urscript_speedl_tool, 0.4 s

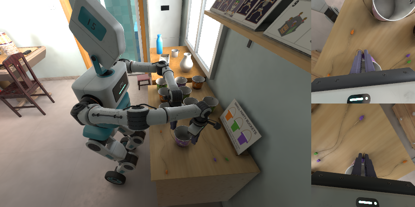R 201 711 457, 1 100 0, -70 0 -72, 10. L 89 712 565, 0 100 1, 70 0 72, 10. Base. Camera 799, -2 67 75, 100 4 0

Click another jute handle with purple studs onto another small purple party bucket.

speedl(in_tool([-0.019, -0.002, -0.005, 0.00, 0.00, 0.00]), a=5) # right
rq_move(255) # right
speedl(in_tool([-0.020, -0.001, -0.006, 0.00, 0.00, 0.00]), a=5) # left
rq_move(254) # left
set_base([0.000, 0.000, 0.000])
